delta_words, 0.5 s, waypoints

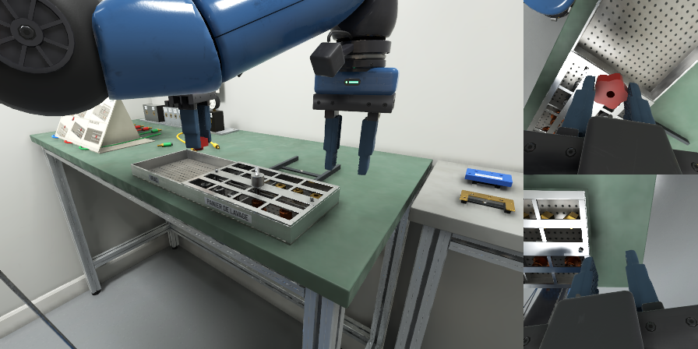R 119 120 353, -1 100 0, 88 1 -47, 34. L -128 120 512, 0 100 0, 26 0 97, 36. Base. Camera 224, -1 36 93, 100 2 0

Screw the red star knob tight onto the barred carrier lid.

R right 93 down 4 near 62 cw 9 L right 107 down 2 near 63 ccw 1 close 10 B500500500
